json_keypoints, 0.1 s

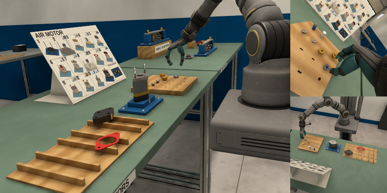R 448 -380 83, 0 0 -100, 100 1 0, 35, tips 13 14 105, 18 62 105, 4 62 106. Base. Camera 50 783 306, 41 -86 -29, -91 -42 -5
{"arm": {"points": [448.1, -379.9, 202.7, 420.4, -379.8, 82.8, 475.6, -379.3, 82.7], "thumb": [12.8, 14.4, 104.8], "index": [18.0, 62.1, 105.4], "middle": [3.7, 62.3, 105.5]}, "base": [0.0, 0.0, 0.000]}

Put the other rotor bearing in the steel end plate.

{"arm": {"points": [446.7, -379.7, 171.4, 423.2, -379.8, 51.4, 470.2, -379.5, 51.4], "thumb": [12.8, 22.4, 103.8], "index": [18.0, 57.1, 104.4], "middle": [3.7, 59.3, 104.5]}}
